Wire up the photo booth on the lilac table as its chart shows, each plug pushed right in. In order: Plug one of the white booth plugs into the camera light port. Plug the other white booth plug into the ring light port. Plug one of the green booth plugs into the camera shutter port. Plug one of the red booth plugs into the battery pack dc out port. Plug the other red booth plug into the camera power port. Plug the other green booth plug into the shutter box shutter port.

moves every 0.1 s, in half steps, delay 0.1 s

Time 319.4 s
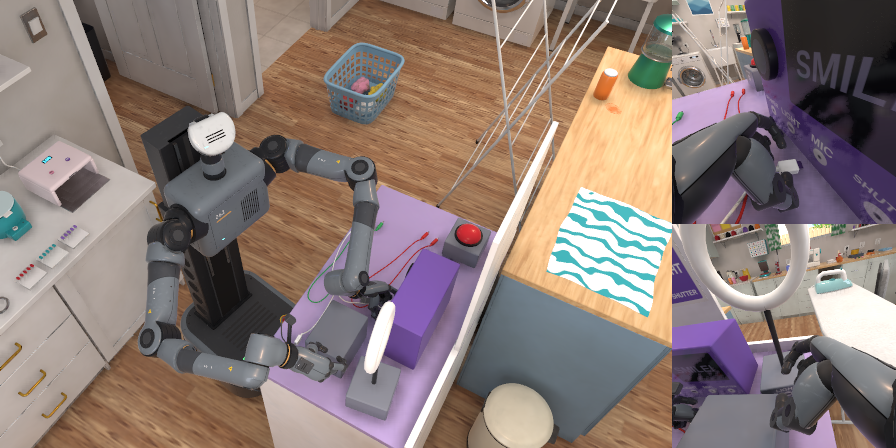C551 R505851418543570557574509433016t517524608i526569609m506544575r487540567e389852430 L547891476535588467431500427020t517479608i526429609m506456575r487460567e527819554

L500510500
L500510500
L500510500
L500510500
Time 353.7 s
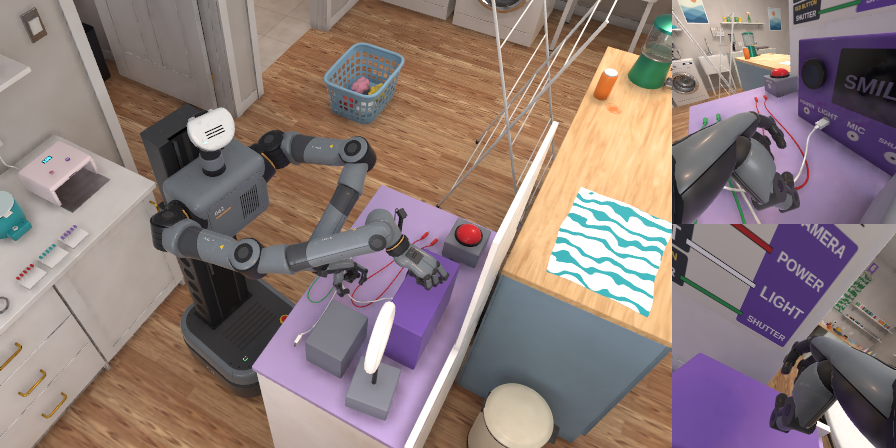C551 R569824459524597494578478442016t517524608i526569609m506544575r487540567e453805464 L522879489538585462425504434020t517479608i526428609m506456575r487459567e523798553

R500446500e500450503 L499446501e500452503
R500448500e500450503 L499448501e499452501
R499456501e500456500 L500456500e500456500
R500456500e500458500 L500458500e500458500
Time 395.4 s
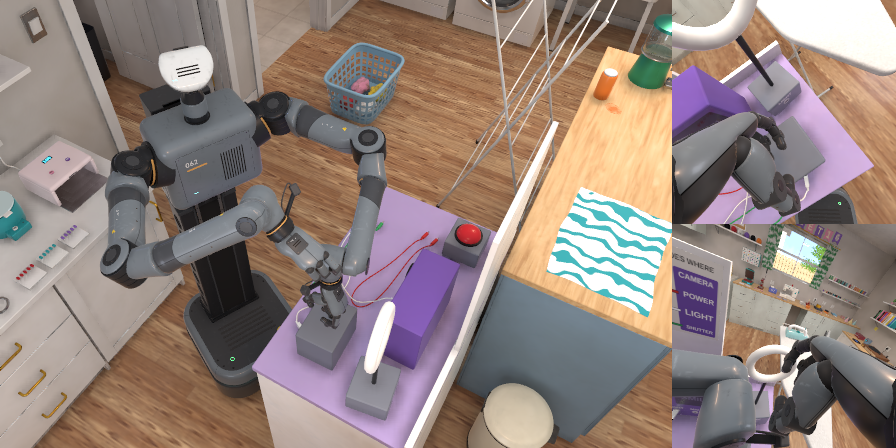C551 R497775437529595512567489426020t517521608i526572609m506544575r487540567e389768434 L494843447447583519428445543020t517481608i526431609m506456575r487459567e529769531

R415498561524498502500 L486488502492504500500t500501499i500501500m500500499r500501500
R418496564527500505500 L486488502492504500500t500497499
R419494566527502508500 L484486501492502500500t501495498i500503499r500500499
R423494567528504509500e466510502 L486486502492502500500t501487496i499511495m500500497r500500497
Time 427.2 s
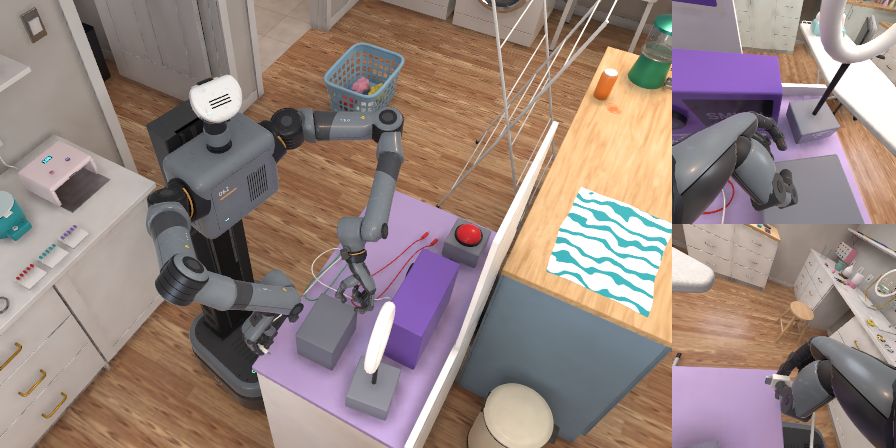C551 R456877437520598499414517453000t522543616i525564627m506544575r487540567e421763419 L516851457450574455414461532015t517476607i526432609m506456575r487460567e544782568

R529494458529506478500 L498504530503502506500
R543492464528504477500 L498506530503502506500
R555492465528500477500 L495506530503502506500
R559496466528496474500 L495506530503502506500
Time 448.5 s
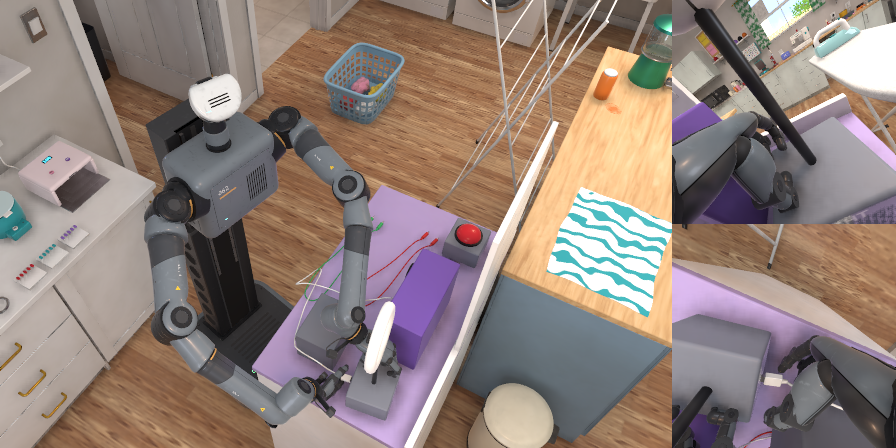C551 R508881416567524570474596492037t517509624i526579626m506544575r487540567e410805416 L540874418518597484407522528018t517479606i526432609m506456575r487460567e518791511

hold
Ri500499499
hold
hold
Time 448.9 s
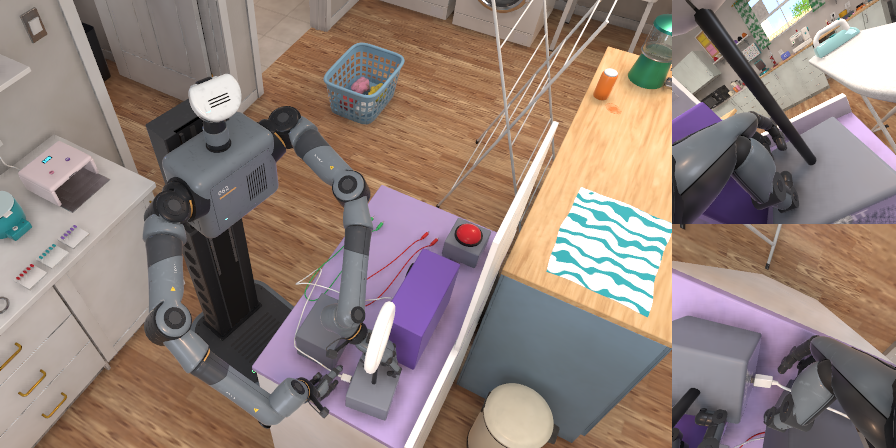C551 R506881416566524571474596492036t517509624i526577625m506544575r487540567e408804416 L540874418518597484407522528018t517478606i526432609m506456575r487460567e518791511

hold
R503504494
hold
R502504496
hold
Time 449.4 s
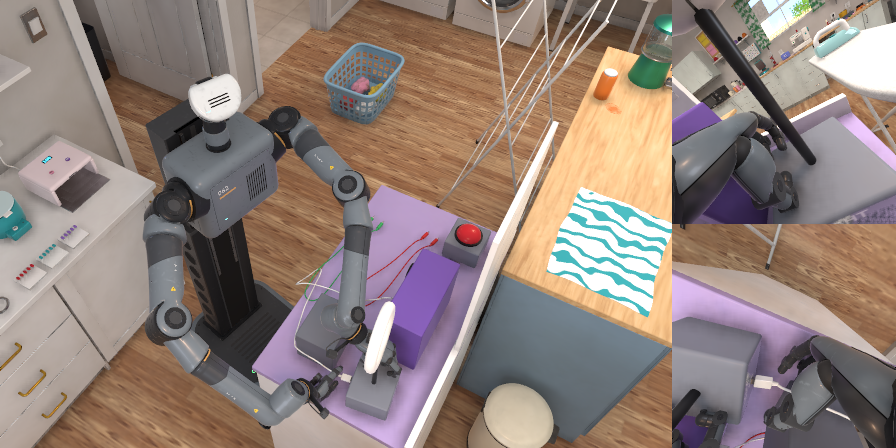C551 R506882416566524571474596492035t517509624i526577625m506544575r487540567e408805416 L540874418518597484407522528018t517478606i526432609m506456575r487460567e518791511

hold
Rt504495500i500497500
Rt505513501i499489500
Rt505527500
Rt503535496
Rt504534493
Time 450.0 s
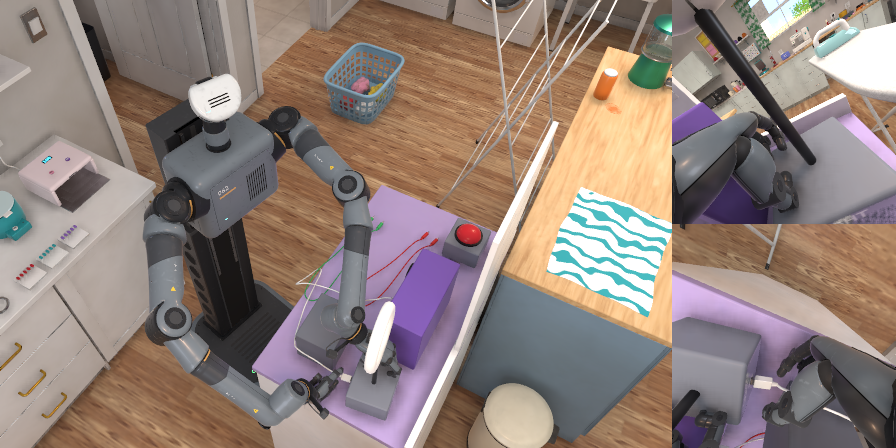C551 R506882416566524571474596492022t522518625i525568625m506544575r487540567e408805416 L540874418518597484407522528018t517478606i526432609m506456575r487460567e518791511

Rt504528491
hold
Rt501509496
hold
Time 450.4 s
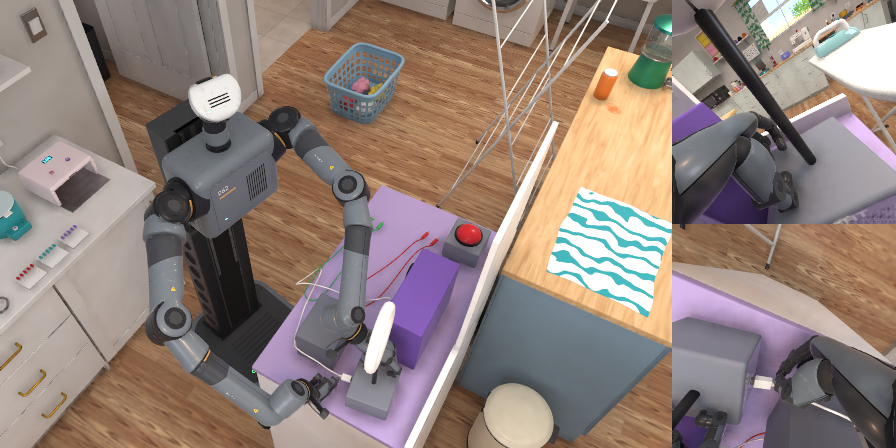C551 R506882416566524571474596492000t526554617i525566625m506544575r487540567e408805416 L540874418518597484407522528018t517478606i526432609m506456575r487460567e518791511

hold
R507500502
R513496505
R514494503
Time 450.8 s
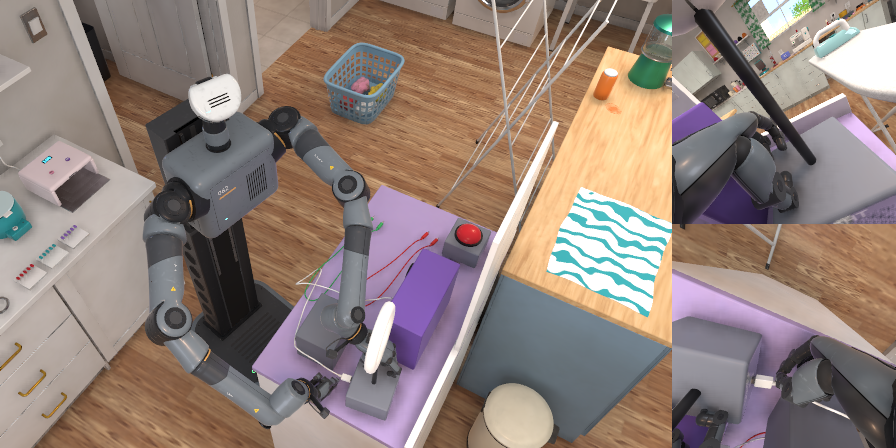C551 R506881416566524571474596492000t526556616i525567625m506544575r487540567e408804416 L540874418518597484407522528018t517478606i526432609m506456575r487460567e518791511

R514498500
R511500497i500498499 Lt499506500
R511500495i499496499
R511500495i499493498
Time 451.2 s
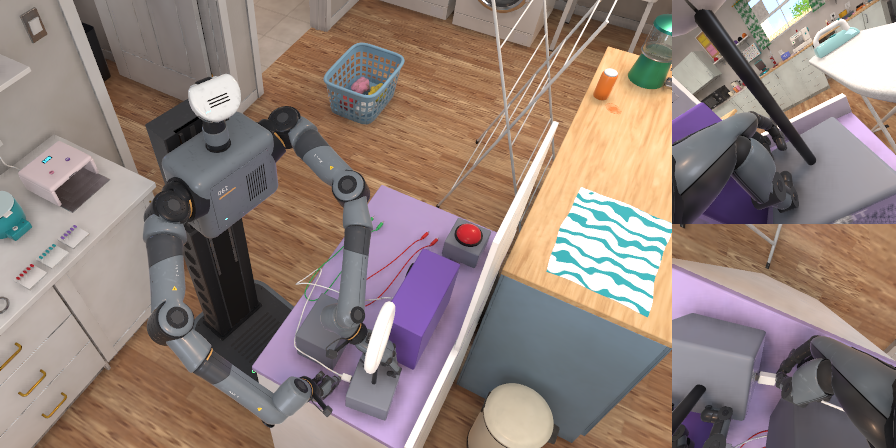C551 R508881417566524571473596492000t526556616i525568625m506544575r487540567e410804416 L540874418518597484407522528018t517478606i526432609m506456575r487460567e518791511

Ri499491498
Ri499490498
Ri499489498
Ri499489498
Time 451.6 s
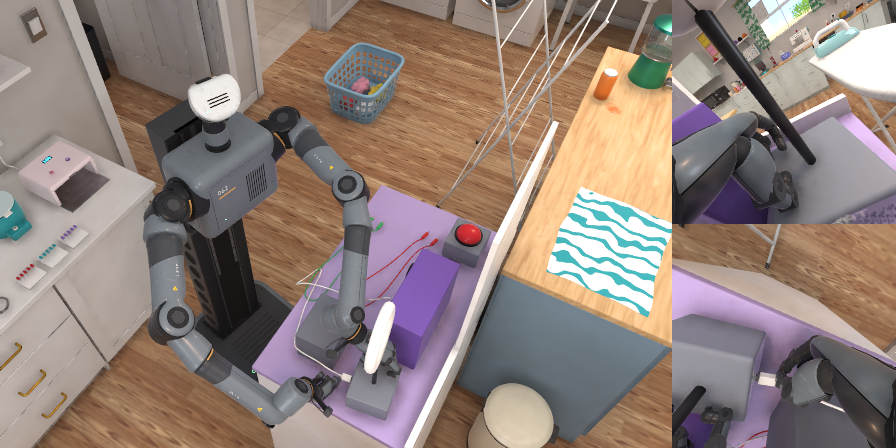C551 R508881416566525571473596492000t526556616i525566625m506544575r487540567e410804416 L540874418518597484407522528017t517478606i526432609m506456575r487460567e518791511

Ri499489498
Ri499490497
hold
R514498498i500494497
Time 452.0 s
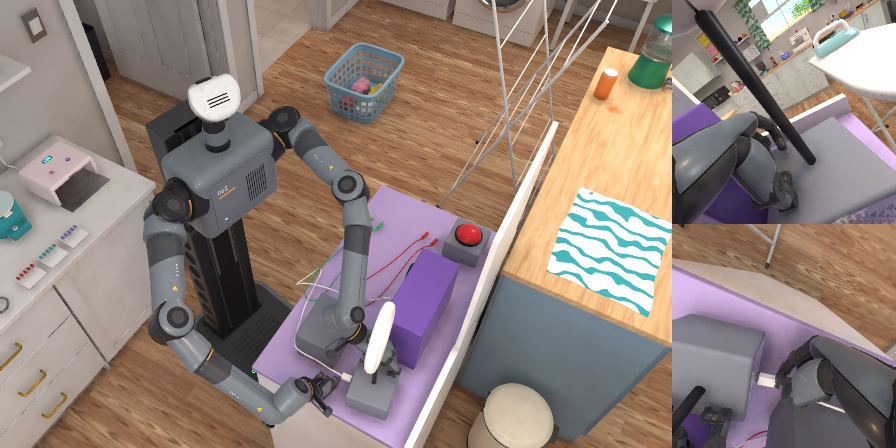C551 R508881416566525571473596492000t526554617i525564625m506544575r487540567e410804416 L540874418518597484407522528017t517478606i526432609m506456575r487460567e518791511

R521494499i500496497
R527492499499502496500i500497498 Lt500507500
R527494496
R513504496i500498500
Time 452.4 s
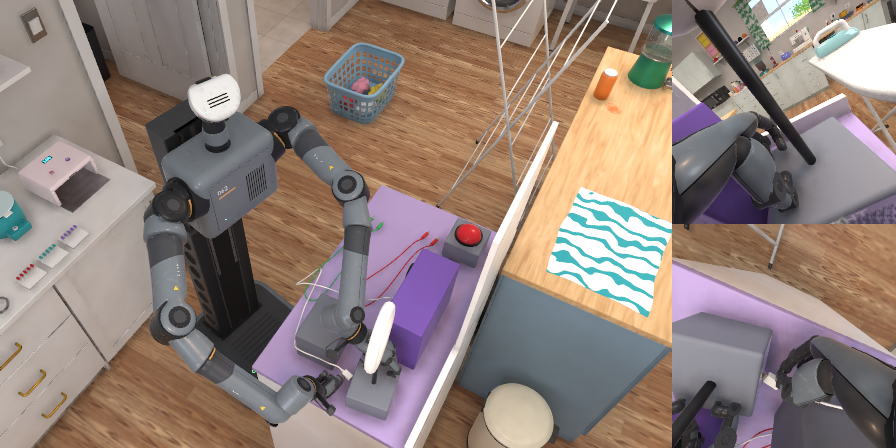C551 R511879417567524570474596492000t526556616i525566624m506544575r487540567e411804416 L540874418518597484407522528018t517478606i526432609m506456575r487460567e518791511

Ri500499501 Lt499506500
Ri500498501
Ri499497501
R506502500i499495500
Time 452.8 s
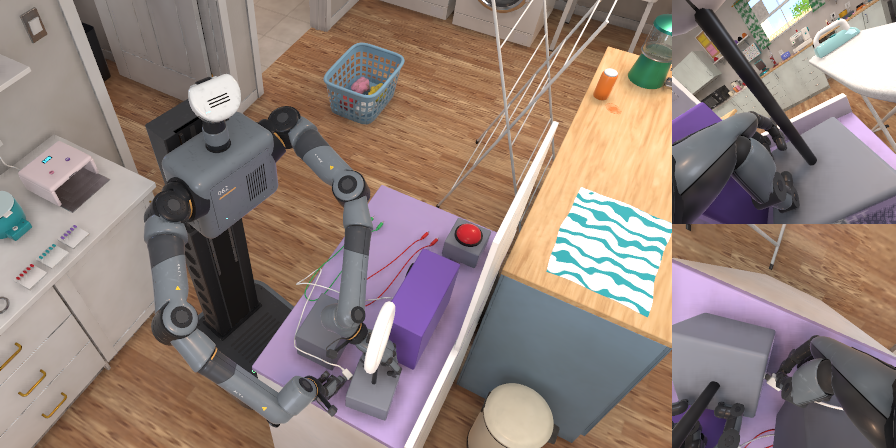C551 R511879416567524570475596491000t526556616i525567625m506544575r487540567e412805416 L540874418518597484407522528018t517479606i526432609m506456575r487460567e518791511

Ri499494499
Ri499493498
Ri499495498
Ri500497498
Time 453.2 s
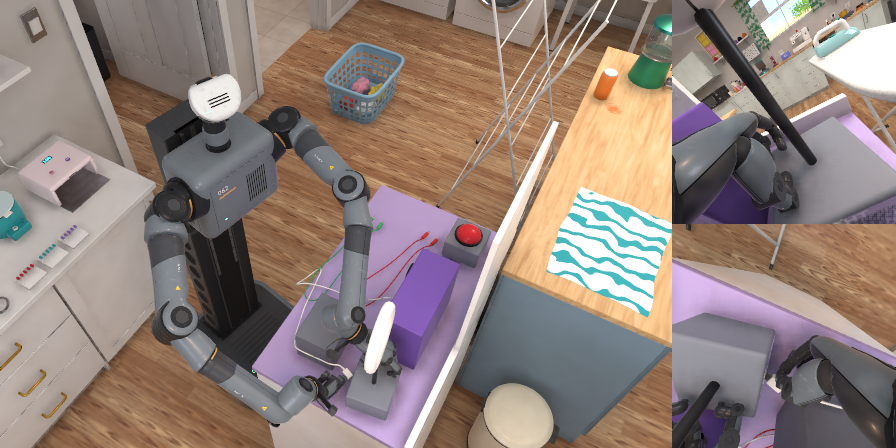C551 R511879416567524570474596491000t526556616i525565625m506544575r487540567e412805416 L540874418518597484407522528018t517479606i526432609m506456575r487460567e518791511

Ri500498498
Ri500499499 Lt499506500
Ri500499500
hold
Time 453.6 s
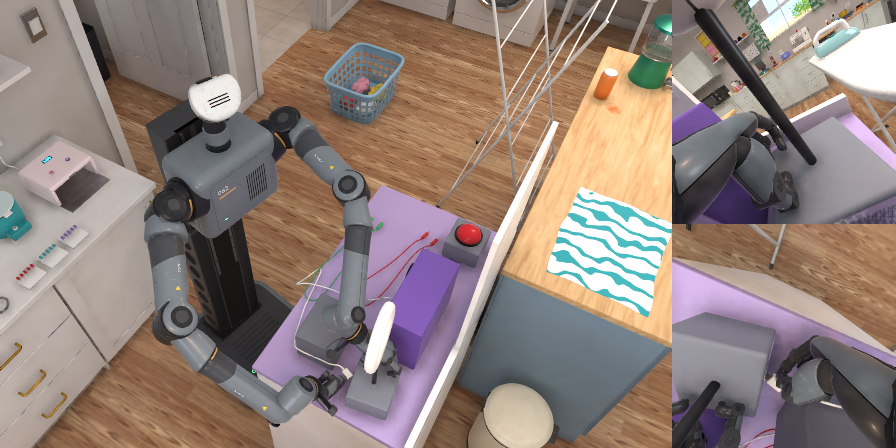C551 R512879416567524570475596491000t526557615i525567624m506544575r487540567e412805416 L540874418518597484407522528018t517479606i526432609m506456575r487460567e518791511

Ri500497500
Ri499495500
Ri499493499
Ri499492499
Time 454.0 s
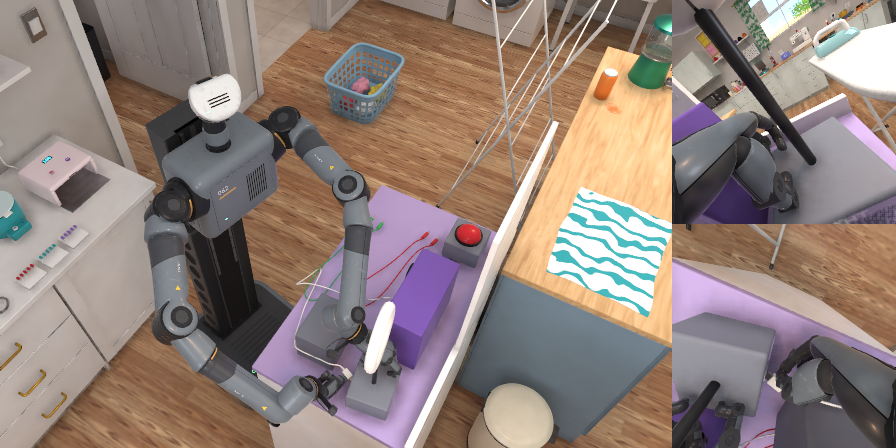C551 R512879416567524570475596492000t526557615i525567625m506544575r487540567e412805416 L540874418518597484407522528018t517479606i526432609m506456575r487460567e518791511

Ri499492498
Ri499494498
Ri500498499
Ri500500499 Lt499506500
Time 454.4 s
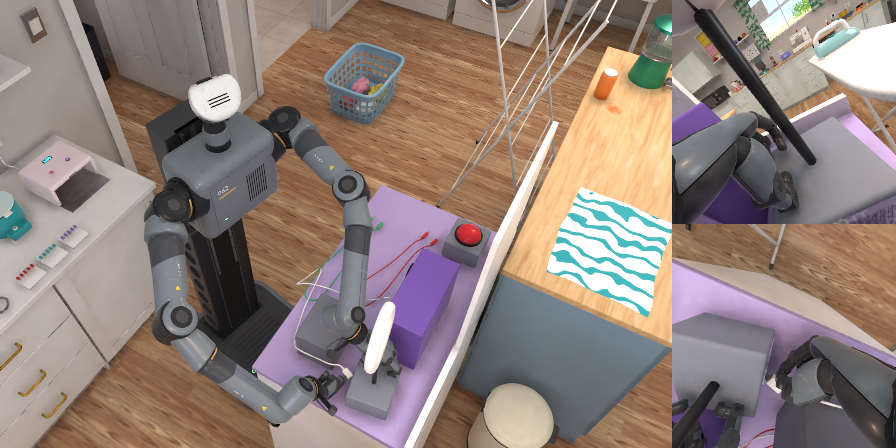C551 R511880416567524570474596492000t526556616i525565625m506544575r487540567e412805416 L540874418518597484407522528018t517479606i526432609m506456575r487460567e518791511

hold
Ri500499500
Ri500497500
hold
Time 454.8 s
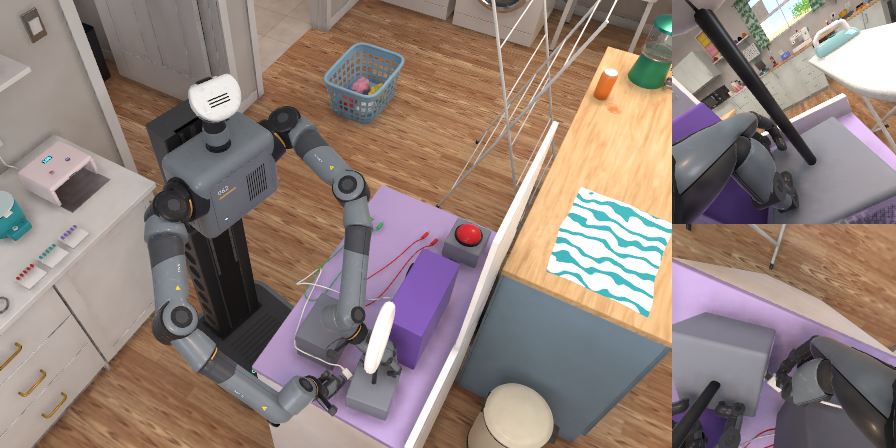C551 R512879416567524570475596492000t526557615i525567625m506544575r487540567e412805416 L540874418518597484407522528018t517479606i526432609m506456575r487460567e518791511

Ri499495499
Ri499494498
Ri499493498
Ri499494498
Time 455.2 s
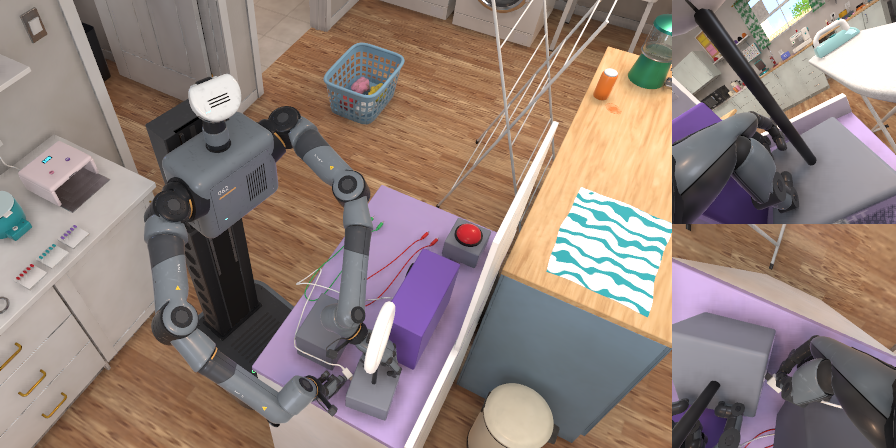C551 R512879416567524570475596492000t526557615i525566625m506544575r487540567e412805416 L540874418518597484407522528018t517479606i526432609m506456575r487460567e518791511

Ri500498499 Lt498506500
Ri500499500
Ri500499500
hold
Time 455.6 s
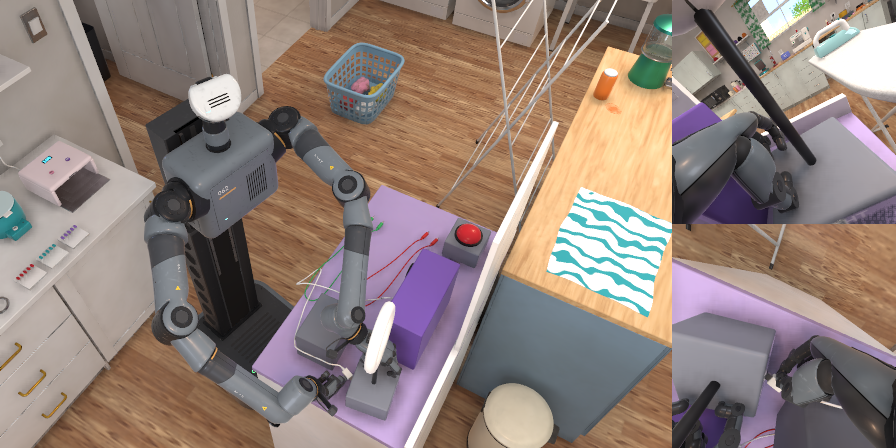C551 R512879416567524570475596492000t526557615i525567625m506544575r487540567e412805416 L540874418518597484407522528018t517479606i526432609m506456575r487460567e518791511

hold
Ri499496499 Lt499506500
Ri499494499
Ri499493499
Ri499495499
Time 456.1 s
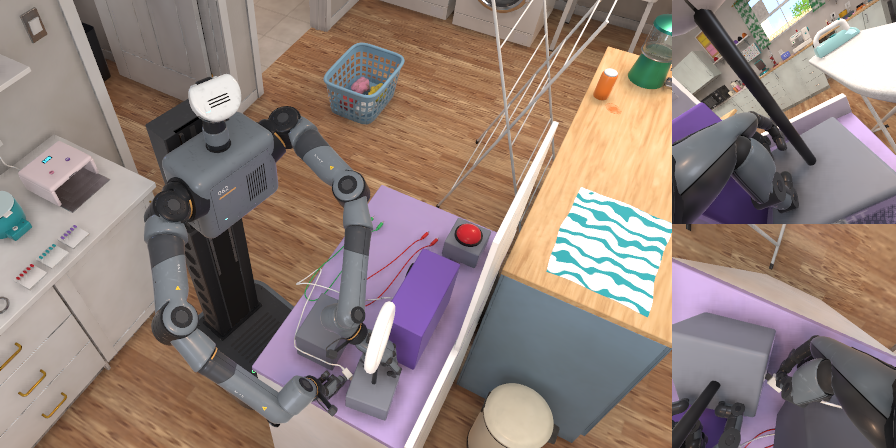C551 R512879416567524570475596492000t526557615i525567625m506544575r487540567e412805416 L540874418518597484407522528018t517479606i526432609m506456575r487460567e518791511

Ri500497499
Ri500499499
Ri500499500
Ri500499500
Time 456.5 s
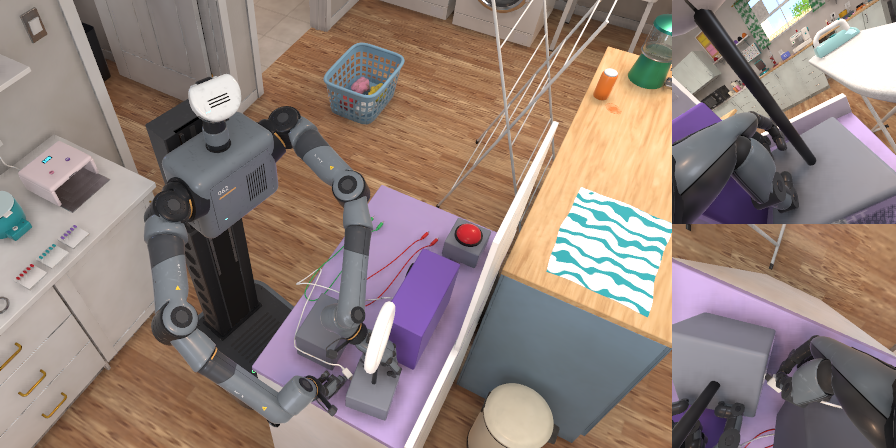C551 R512879416567524570475596492000t526556616i525566625m506544575r487540567e412805416 L540874418518597484407522528018t517479606i526432609m506456575r487460567e518791511

hold
Ri500497499
Ri499495499
Ri499494498
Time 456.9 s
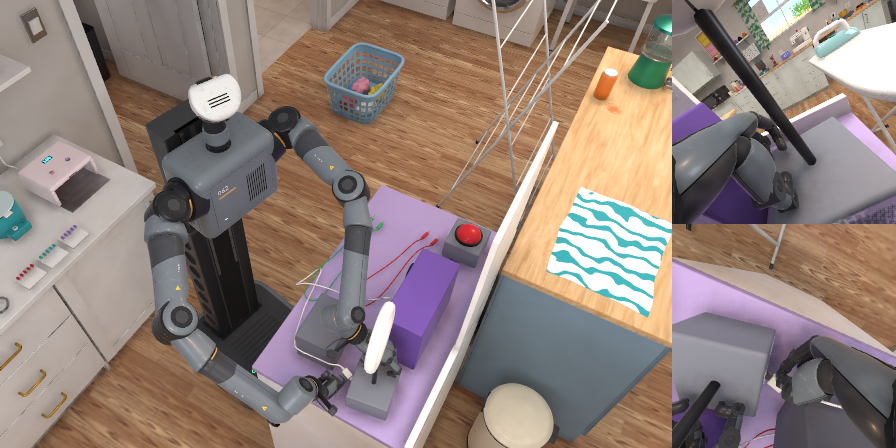C551 R512879416567524570475596492000t526557615i525567625m506544575r487540567e412805416 L540874418518597484407522528018t517479606i526432609m506456575r487460567e518791511

Ri499495499
Ri499497499 Lt499506500
Ri500499500
hold
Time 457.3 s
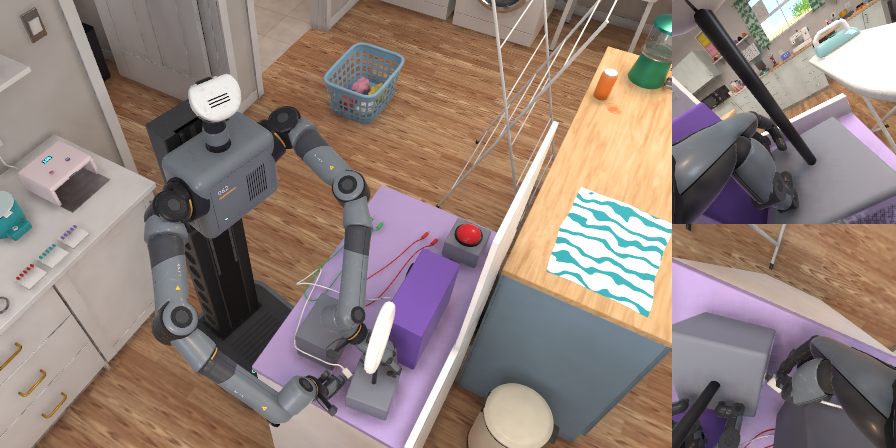C551 R512879416567524570475596492000t526557615i525566625m506544575r487540567e412805416 L540874418518597484407522528018t517479606i526432609m506456575r487460567e518791511

Ri500499500
hold
hold
Ri500497499
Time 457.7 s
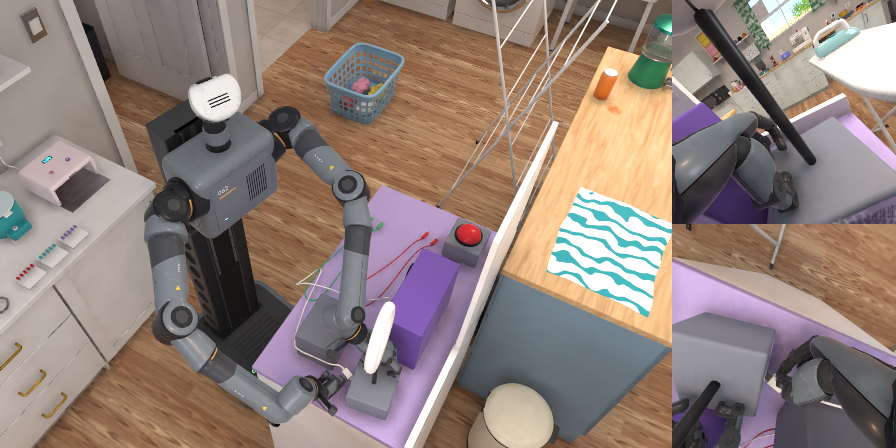C551 R512879416567524570475596492000t526557615i525567625m506544575r487540567e412805416 L540874418518597484407522528018t517479606i526432609m506456575r487460567e518791511

hold
hold
Ri500498500
hold
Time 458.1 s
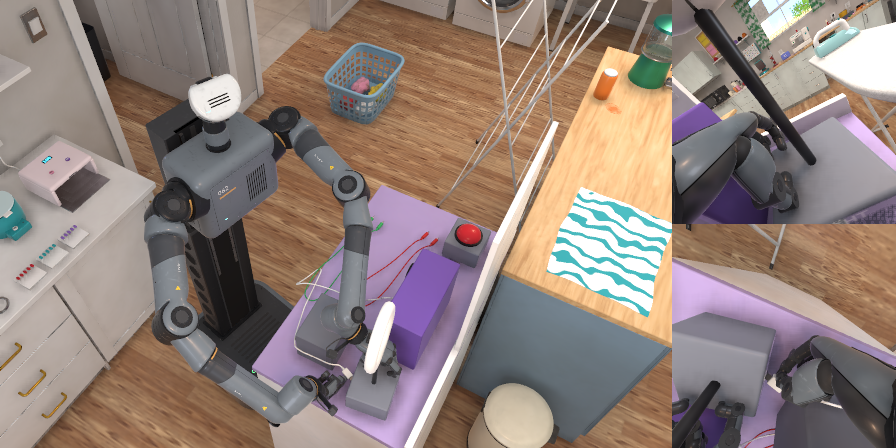C551 R512879416567524570475596492000t526557615i525567625m506544575r487540567e412805416 L540874418518597484407522528018t517479606i526432609m506456575r487460567e518791511

hold
hold
hold
hold
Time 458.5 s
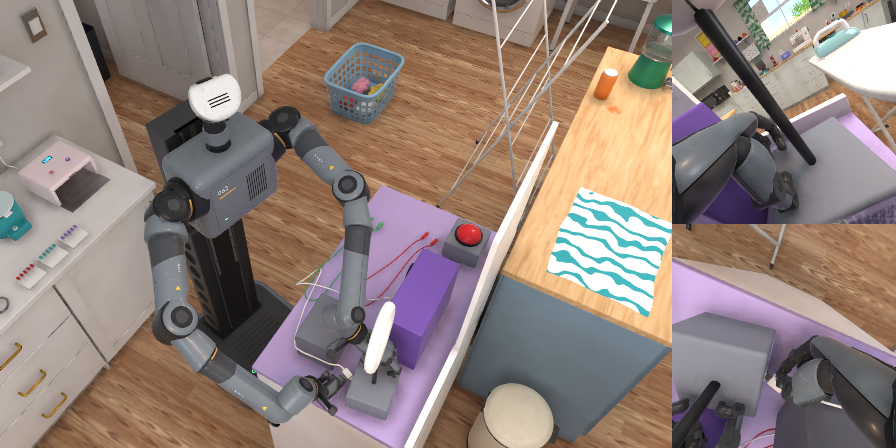C551 R512879416567524570475596492000t526557615i525567625m506544575r487540567e412805416 L540874418518597484407522528018t517479606i526432609m506456575r487460567e518791511

Rt497496502
Rt494485507
hold
Ri500497499
Ri500497499
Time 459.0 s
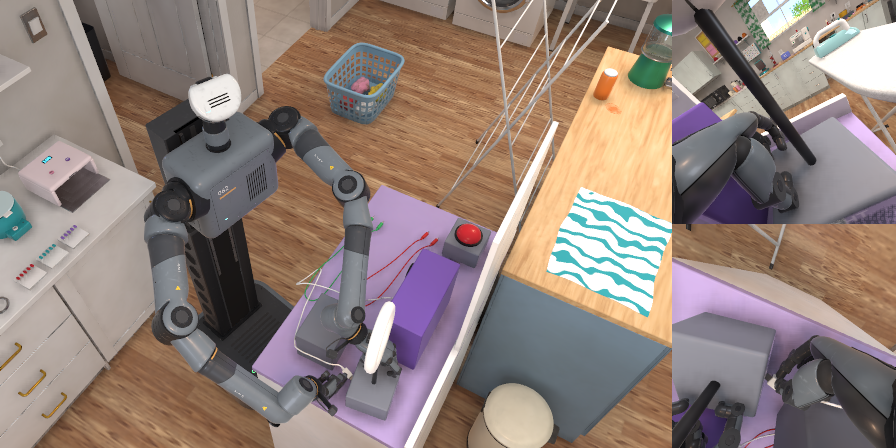C551 R512879416567524570475596492000t521546621i525566625m506544575r487540567e412805416 L540874418518597484407522528018t517479606i526432609m506456575r487460567e518791511

Ri500497499
hold
hold
Ri500499500
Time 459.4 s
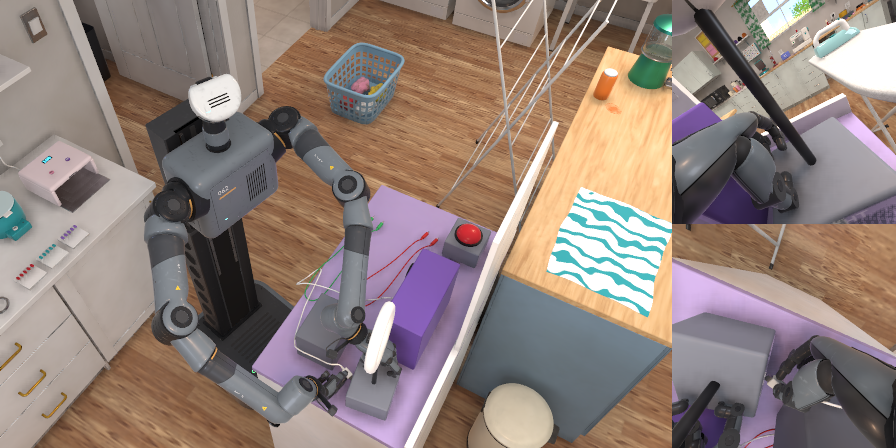C551 R511879416567524570475596492000t520542622i525565624m506544575r487540567e412805416 L540874418518597484407522528018t517479606i526432609m506456575r487460567e518791511

Ri500500501 Lt500506500
Ri500501501
hold
hold
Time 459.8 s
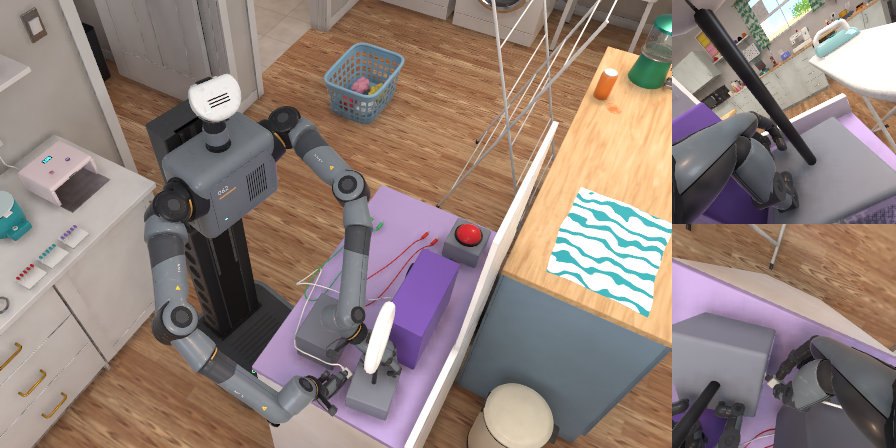C551 R512879416567524570475596492000t520542622i525565625m506544575r487540567e412805416 L540874418518597484407522528018t517479606i526432609m506456575r487460567e518791511

Ri500500499 Lt499506500
Ri500499498
hold
Ri500498498
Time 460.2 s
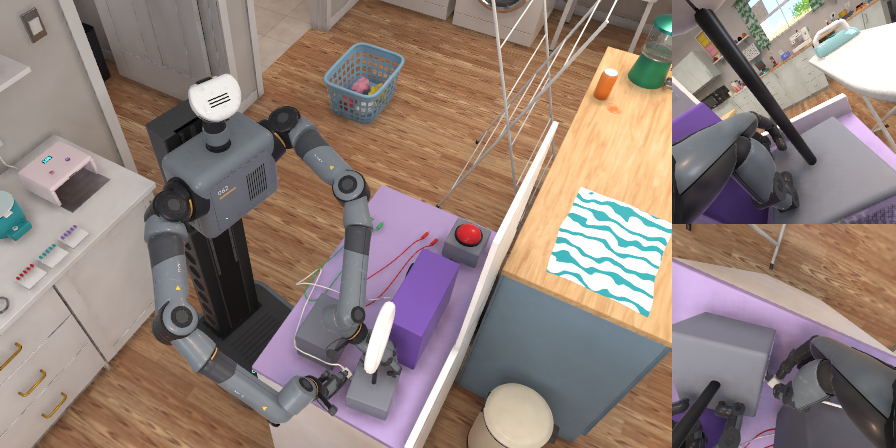C551 R512879416567524570475596492000t520542622i525566624m506544575r487540567e412805416 L540874418518597484407522528018t517479606i526432609m506456575r487460567e518791511

Ri500498500
Ri500497501
Ri499494501
Ri499493500
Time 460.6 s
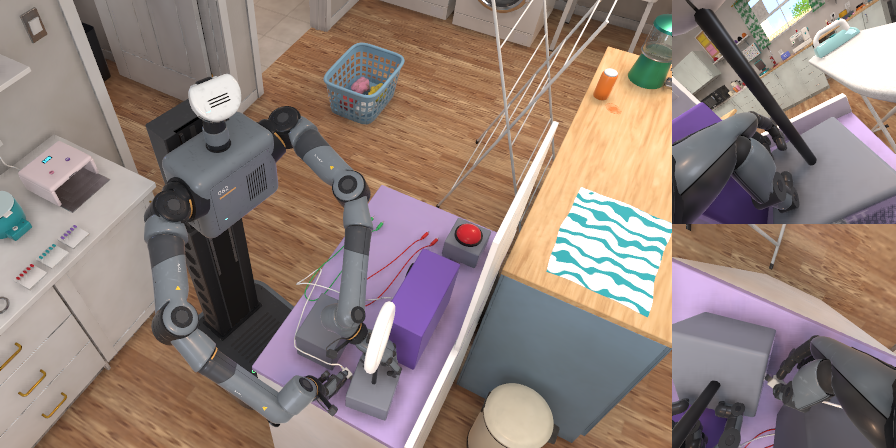C551 R512879416567524570475596492000t520542622i525565624m506544575r487540567e412805416 L540874418518597484407522528018t517479606i526432609m506456575r487460567e518791511

Ri500496500
Ri500499500
Ri500504500
Ri500505500
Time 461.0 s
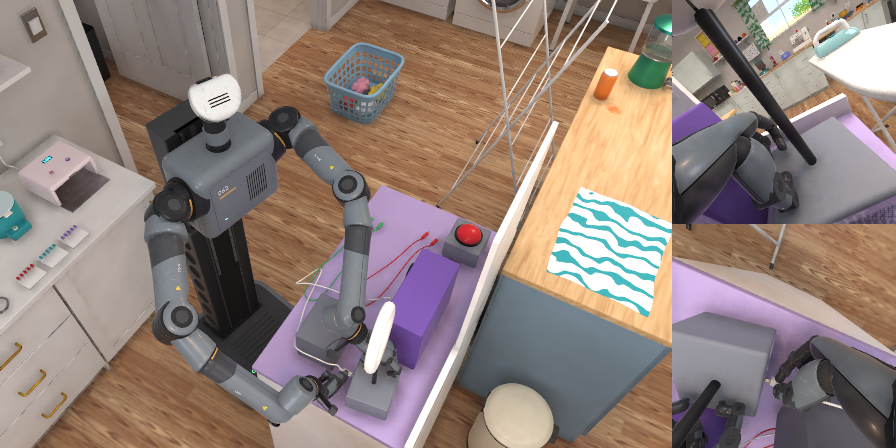C551 R512879417567524570475596492000t520542622i525560624m506544575r487540567e412805416 L540874418518597484407522528018t517479606i526432609m506456575r487460567e518791511

hold
hold
Lt498506500
hold
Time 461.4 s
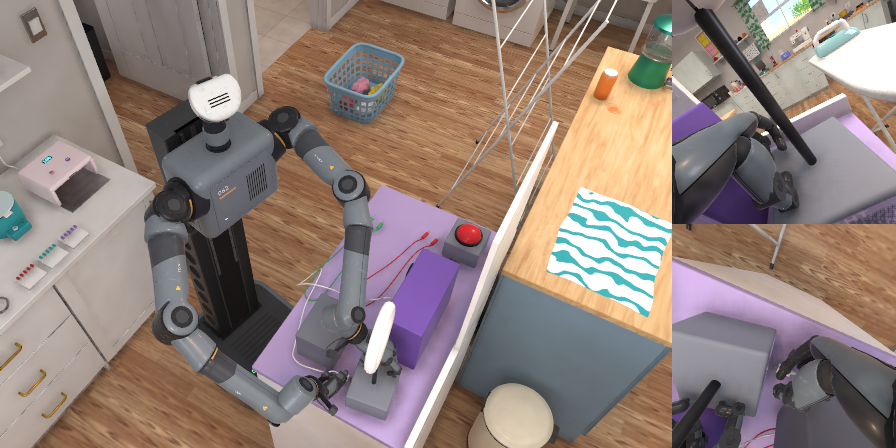C551 R512879417567524570475596492000t520542622i525565624m506544575r487540567e412805416 L540874418518597484407522528018t517479606i526432609m506456575r487460567e518791511

hold
hold
hold
hold
Rt500498501
hold
hold
hold
hold
hold
hold
Lt499506500
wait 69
R483502500e483488494 L499512501500500497500
R462502503e461482490 L500496500500500500500
R440502507e445482489 L497482500
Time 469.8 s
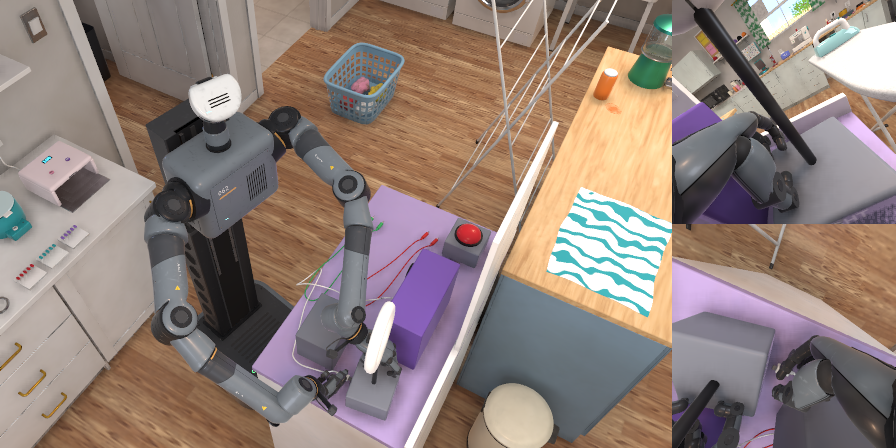C551 R510880417567524570475596492000t520540623i525565625m506544575r487540567e411804416 L540874418517597485406521528018t517479606i526432609m506456575r487460567e519791511

R426500515 L491468503
R419504527 L483462508t501495500
R421508539 L477460511t501493500
R440514538 L473464518
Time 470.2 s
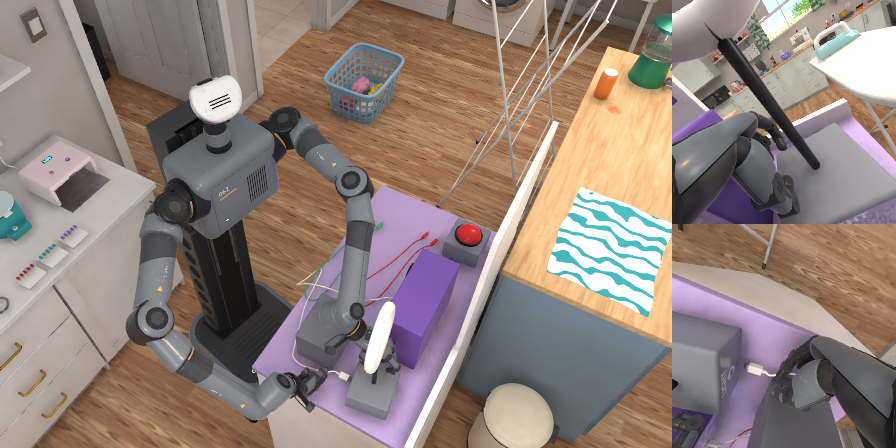C551 R498880419567524570474596492000t520540623i525565625m506544575r487540567e396799414 L539870419518597484407522528022t516483607i526432609m506456575r487460567e520787512

R465514533 L468468522
R489510529 L480482516
R505504526
R514502523
